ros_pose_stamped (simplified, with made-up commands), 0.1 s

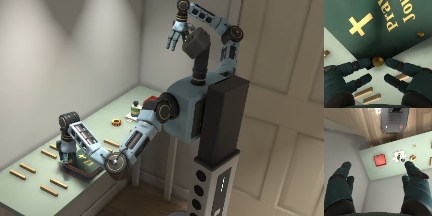R 406 -269 415, 0 0 -100, 0 100 0, 112, tips 19 -66 131, 19 66 131, -19 66 131, -19 -66 131. L 343 497 34, 3 8 -100, -94 35 0, 25, tips 19 20 109, 19 -21 109, -19 -20 109, -19 20 109. Base. Camera -856 1266 1104, 58 -66 -48, -72 -69 8
right_pose: {position: {x: 0.4057, y: -0.2690, z: 0.4153}, orientation: {x: -0.001, y: -1.000, z: 0.001, w: 0.000}}
right_gripper: {position: 0.1117}
right_thumb: {thumb_x: 0.0186, thumb_y: -0.0659, thumb_z: 0.1311}
right_index: {index_x: 0.0186, index_y: 0.0657, index_z: 0.1312}
right_middle: {middle_x: -0.0186, middle_y: 0.0657, middle_z: 0.1312}
right_ring: {ring_x: -0.0186, ring_y: -0.0657, ring_z: 0.1312}
left_pose: {position: {x: 0.3428, y: 0.4975, z: 0.0339}, orientation: {x: -0.568, y: 0.822, z: 0.023, w: 0.035}}
left_gripper: {position: 0.0247}
left_thumb: {thumb_x: 0.0185, thumb_y: 0.0203, thumb_z: 0.1088}
left_index: {index_x: 0.0186, index_y: -0.0206, index_z: 0.1088}
left_middle: {middle_x: -0.0186, middle_y: -0.0204, middle_z: 0.1088}
left_ring: {ring_x: -0.0186, ring_y: 0.0201, ring_z: 0.1089}
base: {forward: 0.0000, left: 0.0000, turn_left: 0.000}

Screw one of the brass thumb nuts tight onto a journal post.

right_pose: {position: {x: 0.4057, y: -0.2692, z: 0.4153}, orientation: {x: -0.001, y: -1.000, z: 0.001, w: 0.001}}
right_thumb: {thumb_x: 0.0186, thumb_y: -0.0658, thumb_z: 0.1312}
left_pose: {position: {x: 0.3426, y: 0.4970, z: 0.0341}, orientation: {x: -0.565, y: 0.824, z: 0.023, w: 0.034}}
left_gripper: {position: 0.0176}
left_thumb: {thumb_x: 0.0185, thumb_y: 0.0153, thumb_z: 0.1088}
left_index: {index_x: 0.0186, index_y: -0.0156, index_z: 0.1088}
left_middle: {middle_x: -0.0186, middle_y: -0.0154, middle_z: 0.1088}
left_ring: {ring_x: -0.0186, ring_y: 0.0151, ring_z: 0.1089}
